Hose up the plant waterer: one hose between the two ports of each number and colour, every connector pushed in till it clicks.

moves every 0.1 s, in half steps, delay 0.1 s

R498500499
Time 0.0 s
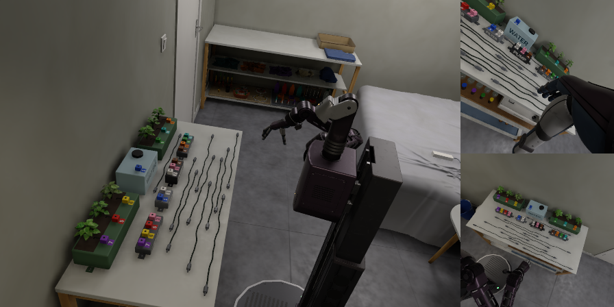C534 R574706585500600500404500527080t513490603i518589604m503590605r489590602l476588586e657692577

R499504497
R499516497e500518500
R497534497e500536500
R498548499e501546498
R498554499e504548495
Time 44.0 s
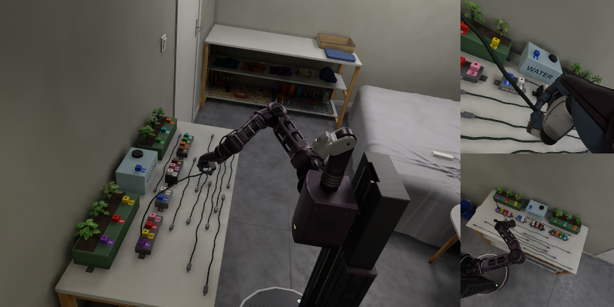C534 R499722530495600492413500549000t514529591i516544592m506538552r491537547l482536543e565669574

R448562562532496483500t501511495i502490494m500499501
R443568570536496480500t502512494i503488493
R443568570537494482500t502514492i503487491e445514464
R448576562534494485500t502515492i503486490
R456584552528496487500t503517490i504485488
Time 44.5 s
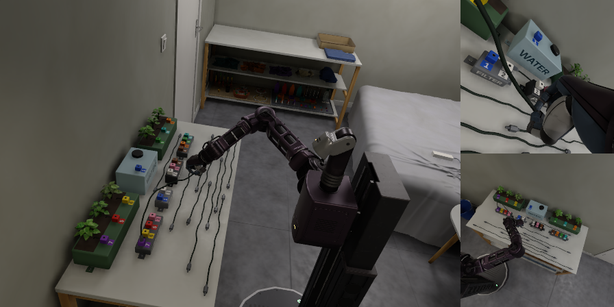C534 R486737547511598518411501546000t514530591i516544592m506538553r491537547l482536543e554672567

R473588532517498494500i504484488
R488582515
R499564504e489552500
R502544501
R503528499t502513493i503488492
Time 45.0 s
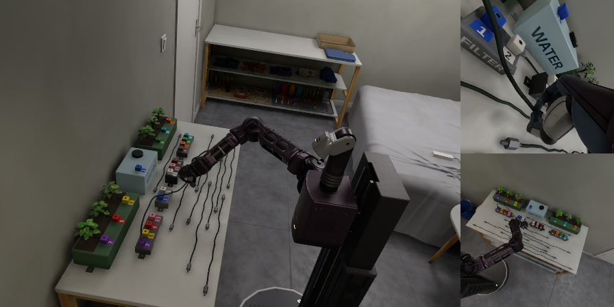C534 R480758555516594531410500544000t515530590i516544592m506537553r491537547l482536543e546683562

R501516496t501508496i502492495m500501499
R501506496
hold
hold
Rt498494503i499504504m499498503r500498503l501499504
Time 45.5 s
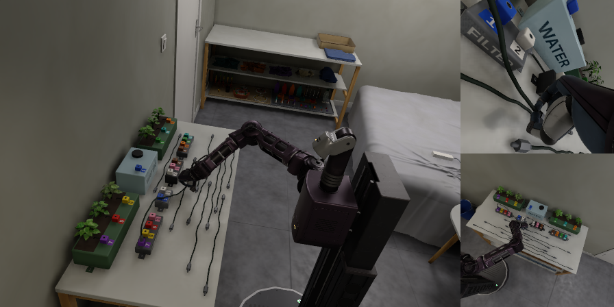C534 R480762555515594531410500544000t514529590i516544592m506538552r491537547l482536543e545687562

Rt498492508i498508504m499500506r500499505
Ri498509504r500499505l501499504
Rt497494507i498510504m499500506r499500506l500499505
Rt495491505i500511503m499501506r499500506l500500505
Rt493490504i502511503m500501506r499500506l500500505
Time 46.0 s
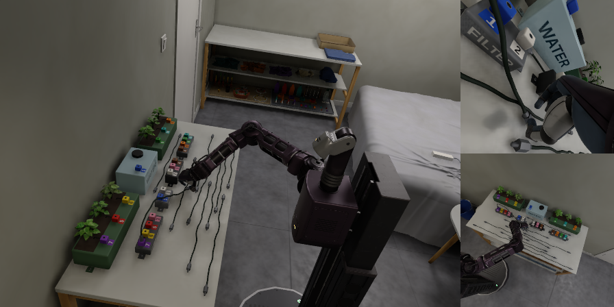C534 R480762555515594531410500544010t513522598i514552596m505538557r491535552l482534547e545687562

Rt493489503i503508502m500502506r499501506l500500505
Rt494489502i502504502m500502506r499501506l500501505
Rt496489501i502501502m500503507r500502506l500501505
Rt497490501i501501502m500503507r500502506l500502506
Rt498491500m500503507r500503506l500502505
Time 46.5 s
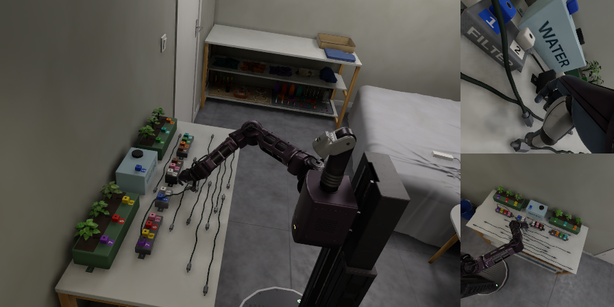C534 R480762555515594531410500544034t503506603i517564601m504540568r490536562l482534556e545687562

Rt498491499i500502502m500504506r500503506l500503505
Rt498492498i500503501m500505506r500504506l500503505
R501482498i500503501m500505506r500504506l500503505
R501450498i500503501m500506506r500505506l499503505
R501434498i500503501m500506506r500505506l499503505
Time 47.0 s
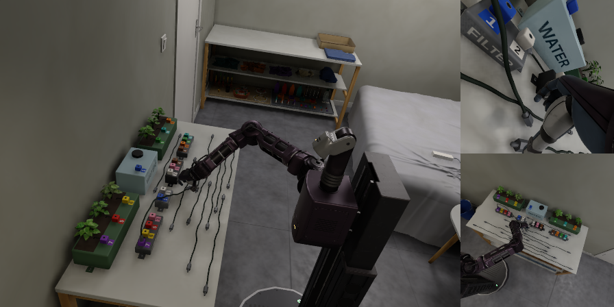C534 R480761555515594531410500544051t500493602i517567603m504546578r490541572l482538564e545686562

R503440499i500503501m500507506r500506506l499504505
R503460499i500503501m500507505r500506505l499504505
R501482498501500498500i500503501m500508505r500507505l501505504
Ri500503501m499508504r500507505l502504504
Ri500503501m499508504r500507505l502503503
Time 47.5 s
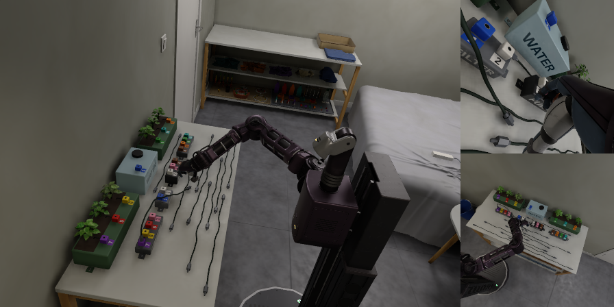C534 R480749555515594531410500544060t500492602i517572605m504556587r490549580l480543571e548681564

R503498499i500504500m500506504r500507504l501502503
R503500497502500501500t510504502i497503496m500490496r500493496l501492493
R502510494510498497500t512509500i496493486m502474473r501478474l501487476
R499522491518496492500t511513494m501475472r502478471l502488476e477504476
R497526490521494489500t506513488i498492490e471506470
